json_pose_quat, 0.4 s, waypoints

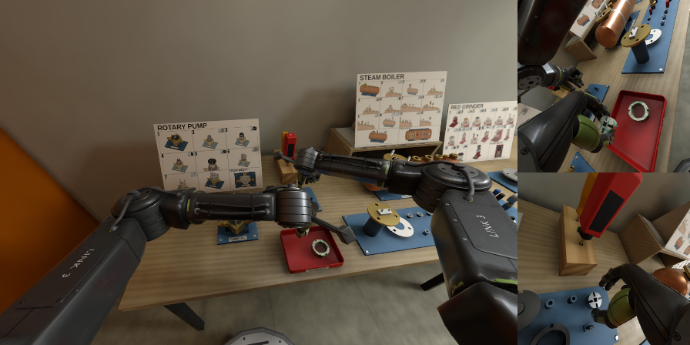R 587 -263 61, 0 1 -100, 78 -62 0, 43, tips 15 18 124, 24 76 125, 6 76 125, -10 40 66, -21 39 60. L 368 -182 106, 0 1 -100, -76 65 1, 27, tips 15 -25 124, 24 -67 125, 7 -67 125, -10 -42 56, -22 -42 51. Base. Head -8 40. Camera 107 -15 562, 76 -10 -65, -14 -99 0
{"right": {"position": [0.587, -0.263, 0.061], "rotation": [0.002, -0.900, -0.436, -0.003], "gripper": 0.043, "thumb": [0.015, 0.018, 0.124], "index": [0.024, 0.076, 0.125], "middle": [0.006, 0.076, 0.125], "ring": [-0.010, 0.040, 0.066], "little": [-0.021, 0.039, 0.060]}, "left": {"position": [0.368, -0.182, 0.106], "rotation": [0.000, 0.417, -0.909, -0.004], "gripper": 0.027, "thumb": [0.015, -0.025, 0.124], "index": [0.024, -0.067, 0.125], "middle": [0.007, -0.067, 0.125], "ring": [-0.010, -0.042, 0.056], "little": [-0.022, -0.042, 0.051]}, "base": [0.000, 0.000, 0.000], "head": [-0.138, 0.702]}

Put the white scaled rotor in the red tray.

{"right": {"position": [0.587, -0.262, 0.060], "rotation": [0.001, -0.899, -0.437, -0.003], "gripper": 0.044, "thumb": [0.015, 0.017, 0.124], "little": [-0.021, 0.040, 0.059]}, "left": {"position": [0.364, -0.190, 0.059], "rotation": [-0.001, 0.421, -0.907, 0.001], "gripper": 0.012, "thumb": [0.016, -0.039, 0.121], "index": [0.023, -0.060, 0.124], "middle": [0.006, -0.060, 0.123], "ring": [-0.011, -0.042, 0.056], "little": [-0.021, -0.042, 0.052]}}
